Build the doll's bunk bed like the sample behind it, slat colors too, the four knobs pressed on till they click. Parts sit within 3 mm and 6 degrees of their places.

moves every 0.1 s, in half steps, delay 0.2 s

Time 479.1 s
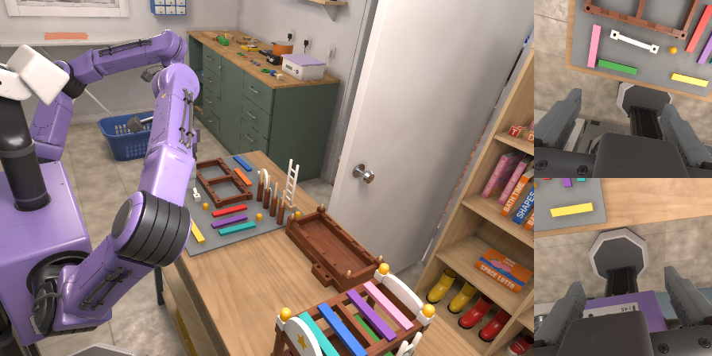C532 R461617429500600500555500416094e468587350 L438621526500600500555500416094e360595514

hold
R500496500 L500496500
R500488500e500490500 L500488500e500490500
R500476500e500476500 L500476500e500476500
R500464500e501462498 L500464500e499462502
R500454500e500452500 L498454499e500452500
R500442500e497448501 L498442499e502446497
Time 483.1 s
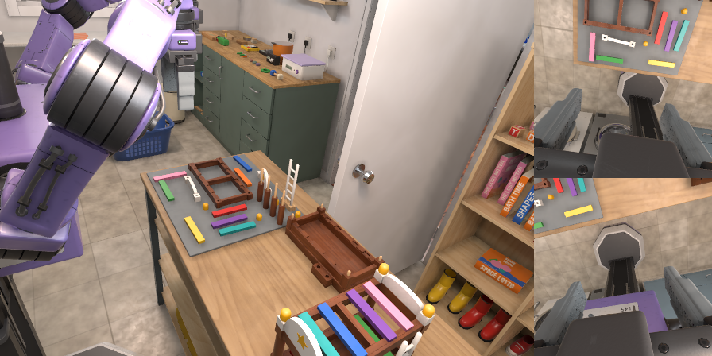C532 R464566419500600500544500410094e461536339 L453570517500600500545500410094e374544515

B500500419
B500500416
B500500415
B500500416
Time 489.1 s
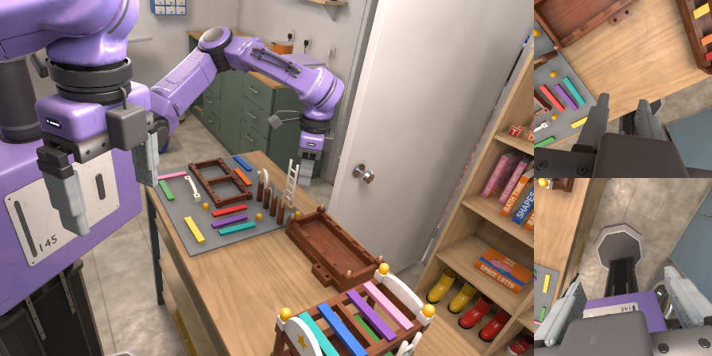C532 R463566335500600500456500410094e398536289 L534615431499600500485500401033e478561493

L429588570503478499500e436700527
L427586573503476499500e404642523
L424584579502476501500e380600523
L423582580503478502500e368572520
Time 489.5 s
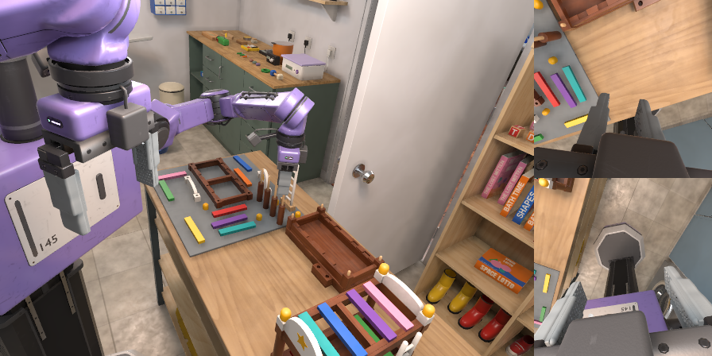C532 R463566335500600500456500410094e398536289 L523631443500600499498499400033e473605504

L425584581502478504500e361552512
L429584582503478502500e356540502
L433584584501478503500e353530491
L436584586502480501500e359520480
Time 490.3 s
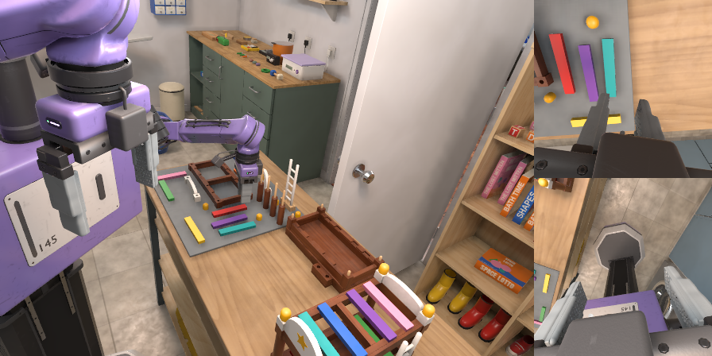C532 R463566335500600500456500410094e398536289 L499661472501600499526499403033e424626505

L453586588503478499500e453362521
L457586582501480498500e474392513
L466574563501482498500e493430508
L476556542500488500500e503458506
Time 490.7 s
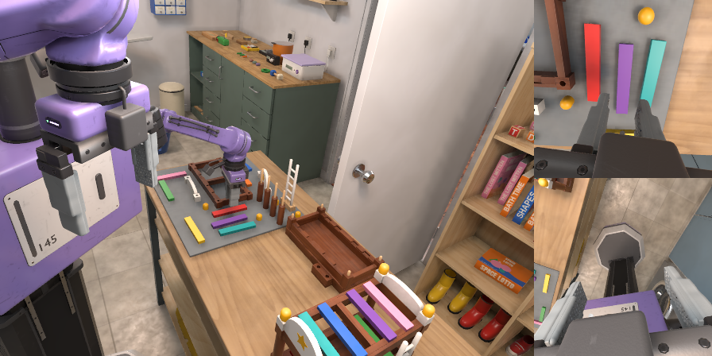C532 R463566335500600500456500410094e398536289 L489677487499600500539500408033e409609506

L489532519500492500500e506478506
hold
hold
hold
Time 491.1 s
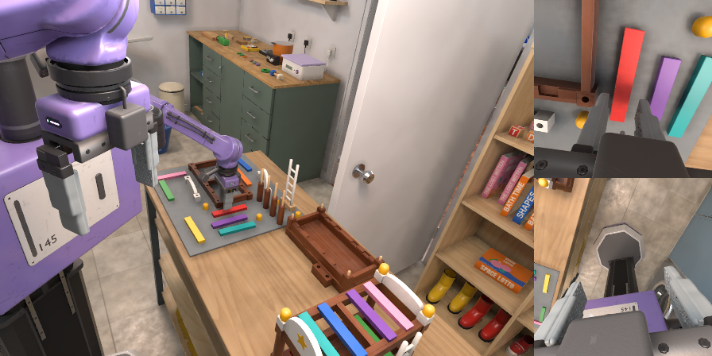C532 R463566335500600500456500410094e398536289 L484688497499600500547500411033e409599508

hold
L498514499e507494504
L498530499e519482511
L498542499e533480515
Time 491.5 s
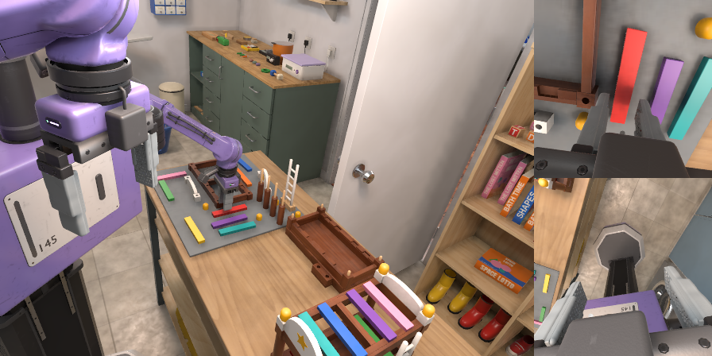C532 R463566335500600500456500410094e398536289 L484688496500600500547500412033e409598508

L500542500e535478516
L498528499e524486510
Le513490505
L498502499501500498500
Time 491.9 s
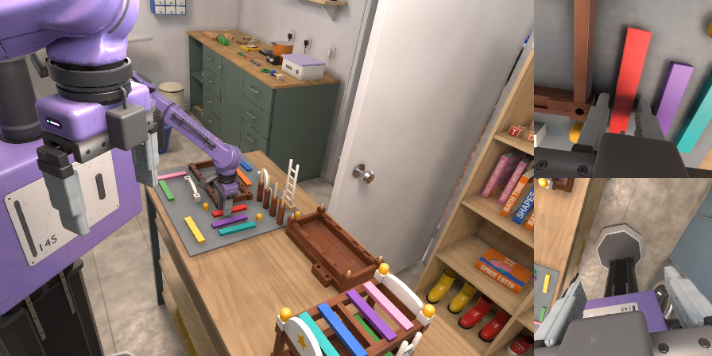C532 R463566335500600500456500410094e398536289 L484695496499600500547500412033e414596510

L500498500501500498479
hold
hold
hold
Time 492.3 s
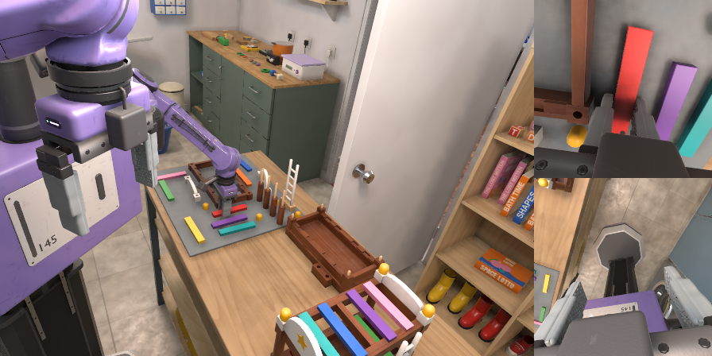C532 R463566335500600500456500410094e398536289 L484696496500600500547500412021e415594510

hold
L500500500
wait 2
L500492500
L501482498e504480500
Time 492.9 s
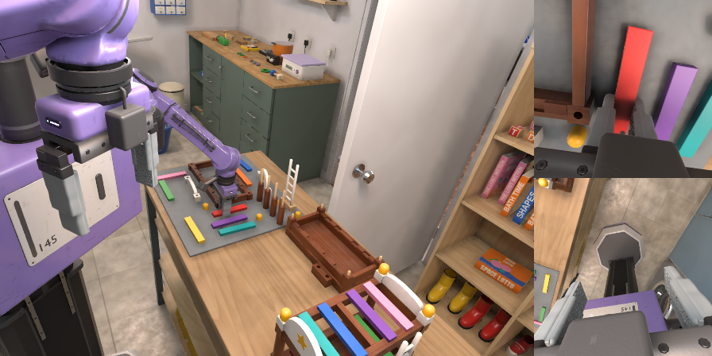C532 R463566335500600500456500410094e398536289 L484696496500600500547500412021e415595510

L507464488e519456504
L514452471e531440506
L531442442e543452509
L546444420
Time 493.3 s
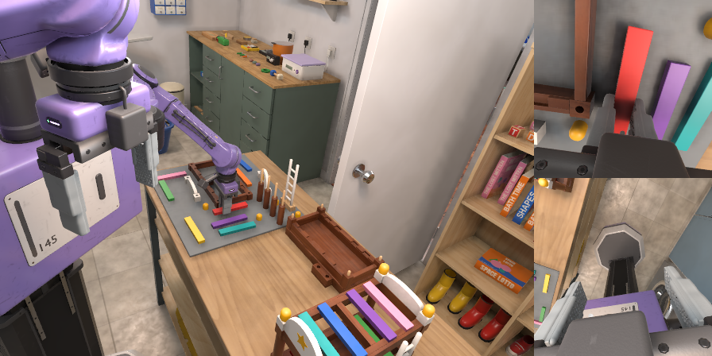C532 R463566335500600500456500410094e398536289 L484692495500600500547500412021e416591511

L560448405500498500500
L564454401e577516515
L572458403e587526514
L582460411498498499500
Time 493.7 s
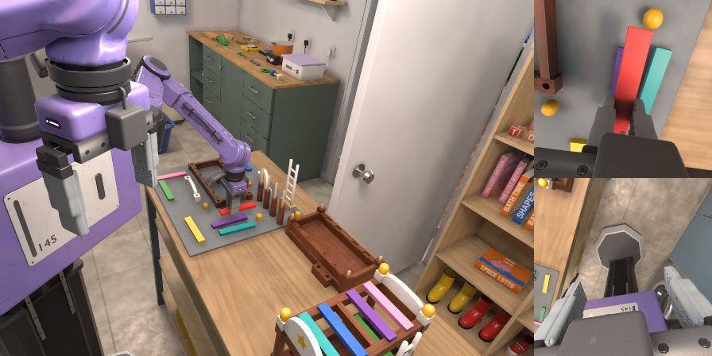C532 R463566335500600500456500410094e398536289 L493682482500600501548501412021e425585512

L593462424
L602464439
L612466459500498500500
L620470480
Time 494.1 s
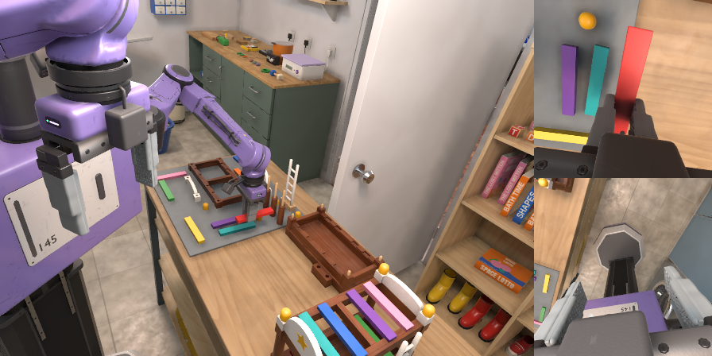C532 R463566335500600500456500410094e398536289 L507675466500600500549500413021e442590514

L622476501
L623484518
L620494533499498497500
L618506543
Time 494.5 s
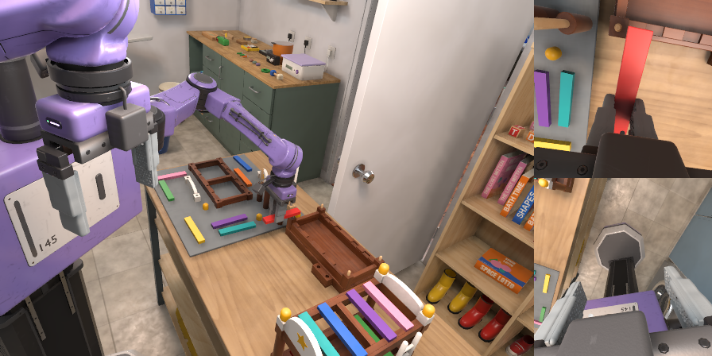C532 R463566335500600500456500410094e398536289 L528670463499600500550500413021e461593511

L607526546501498498500
L595546544
L563556532
L535552520501498498500
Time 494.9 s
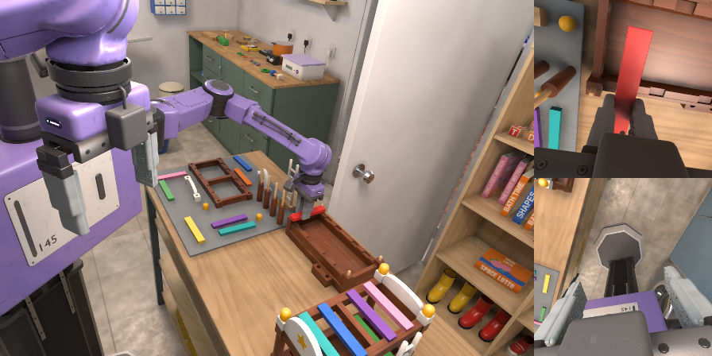C532 R463566335500600500456500410094e398536289 L549672469499600499551500414021e474595505

L510534510
hold
hold
hold
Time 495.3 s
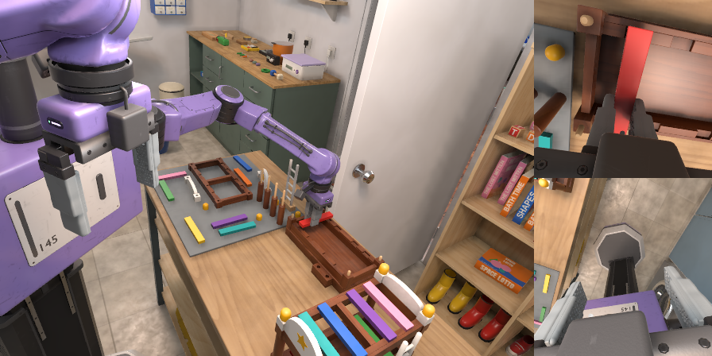C532 R463566335500600500456500410094e398536289 L556680472499600500552500414021e481597500

hold
L500508500
L500516500
L498520499501502498500
L498518499
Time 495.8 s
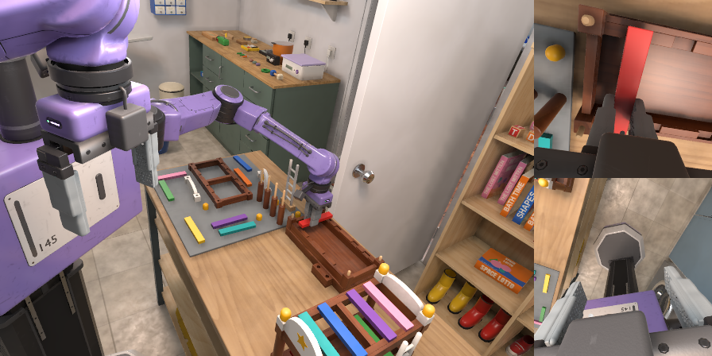C532 R463566335500600500456500410094e398536289 L555681473500600500552500414021e481597500

L500514500
L500510500
L500506500
hold
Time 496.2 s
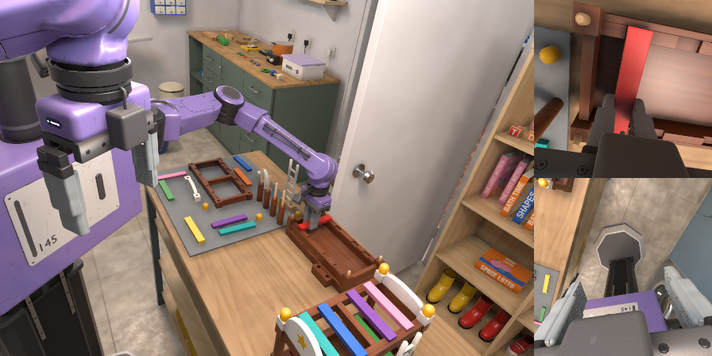C532 R463566335500600500456500410094e398536289 L555684473500600500551500414021e482598500

hold
L500502500500500500510
hold
hold
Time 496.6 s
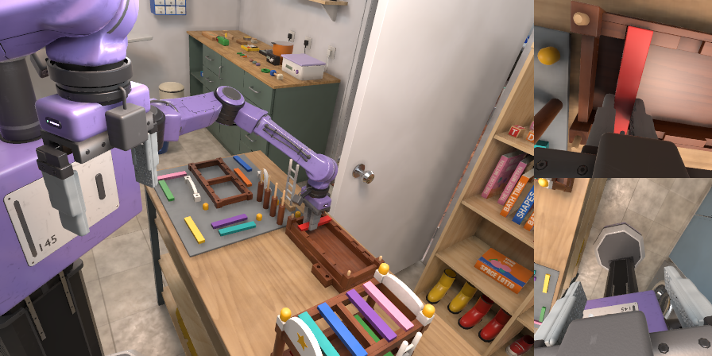C532 R463566335500600500456500410094e398536289 L555685473500600500551500414021e482598499

hold
L500490500
L500476500
L497450501500492500500
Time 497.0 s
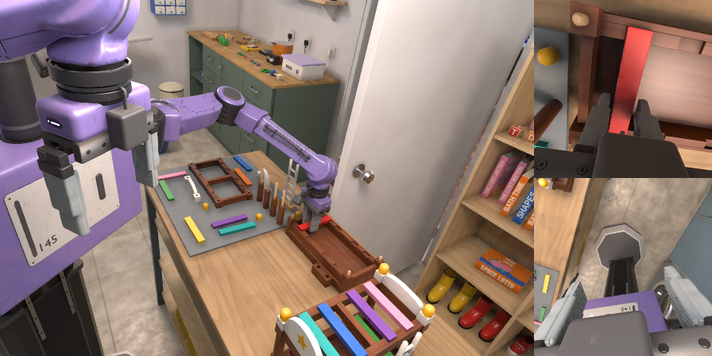C532 R463566335500600500456500410094e398536289 L555685473500600500551500414031e482598499

L492424502500482500500
L477404508500470500500
L457394514500462500500
L431400523500456500503
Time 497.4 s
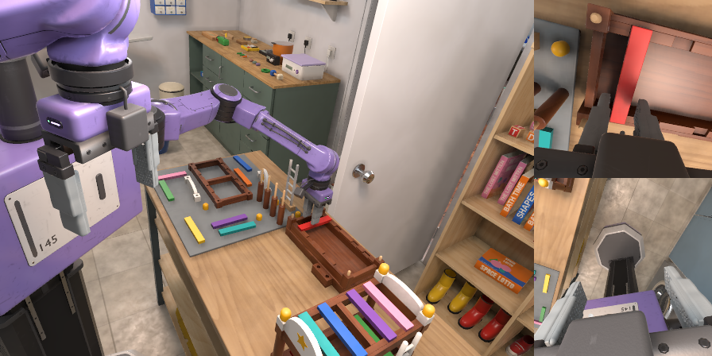C532 R463566335500600500456500410094e398536289 L555675473500600500556500417031e480597501

L409416530499454502500
Re502500501 L392440539499454502500e392486543
L382462547499456502500
L379482557501456503500
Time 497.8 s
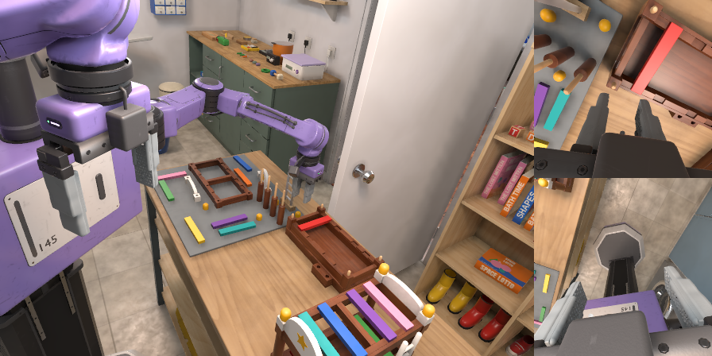C532 R463566335500600500456500410094e398536289 L542659477501600500576499435034e467595508

L381496565501454503500
L388510574499454502500
L396520583499454502500
L408528595499456502500
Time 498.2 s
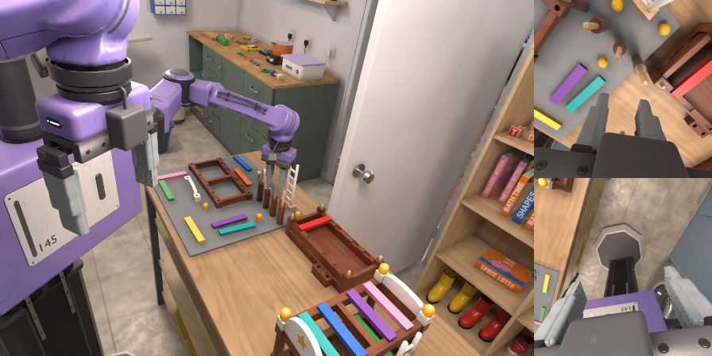C532 R463566335500600500456500410094e398536289 L522655487501600501591500458034e445592514

L424532604499456502500
L439536613499456502500e435506488
L454538619501456503500e457510491
L466542622502454501500e475516495
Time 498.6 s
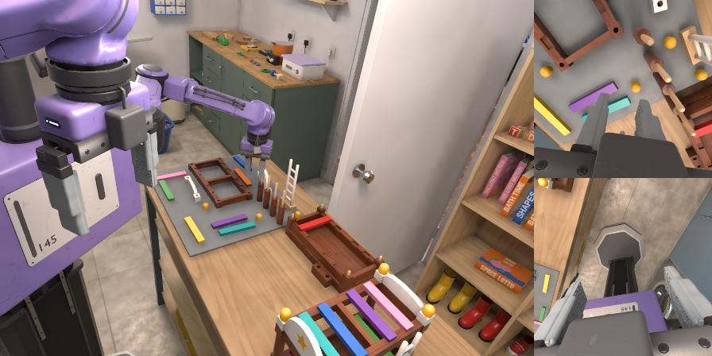C532 R463566335500600500456500410094e398536289 L506660504501600500599499484034e425590513

L477546623502456501500e496516500
L484550623500456500500e511518504
L492556621500456500500e529522505
L496566614500456500500e537528508
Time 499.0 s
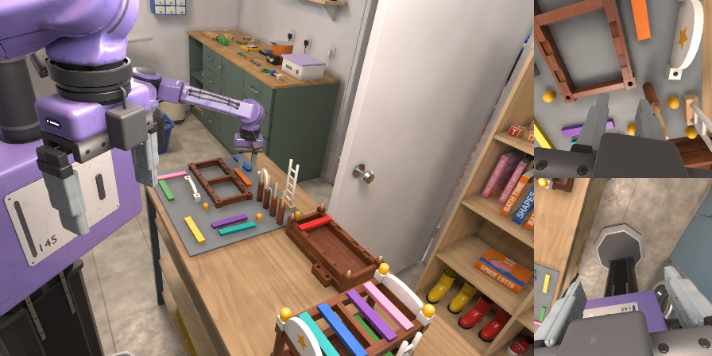C532 R463566335500600500456500410094e398536289 L500668526500600500599500512034e420593512

Re500498500 L501578602503456499500e549532508
L501580582503462499500e545534506
L503568550503470499500
L502548524503480499500
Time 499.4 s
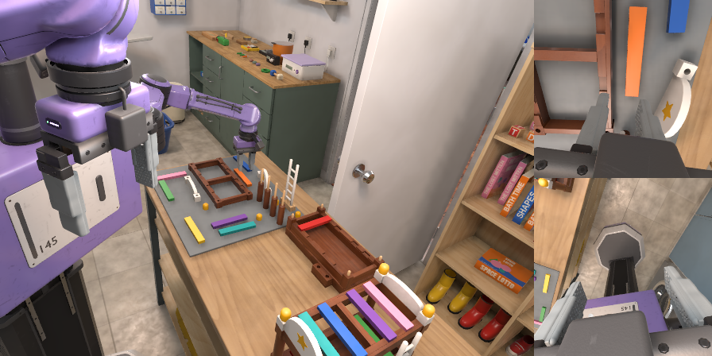C532 R463566335500600500456500410094e398537289 L499680546499600499592501538034e426598513

L501524505
hold
L501500498
hold
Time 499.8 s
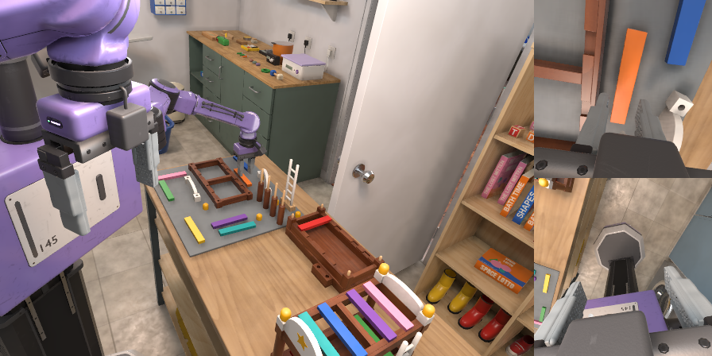C532 R463566335500600500456500410094e398536289 L499688551500600500587500549034e431601514

hold
L503514499
L503530499
L501542498
L500540500
